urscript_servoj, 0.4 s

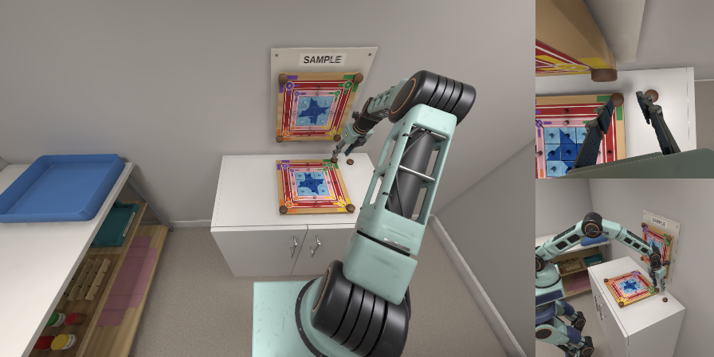R joints 30 56 11 72 -1 41 -37, 665 -230 875, 26 5 -97, 22 -98 0, 52. Torso joints 378. Base. Camera -5 134 1509, 64 -1 -77, -2 -100 0
servoj([0.5252, 0.9769, 0.2006, 1.2527, -0.0156, 0.7076, -0.6373])
rq_move(159)
set_torso([0.378])
set_base([0.000, 0.000, 0.0000])

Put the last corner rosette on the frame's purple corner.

servoj([0.5197, 1.0933, 0.1116, 1.0280, -0.0018, 0.8409, -0.4947])
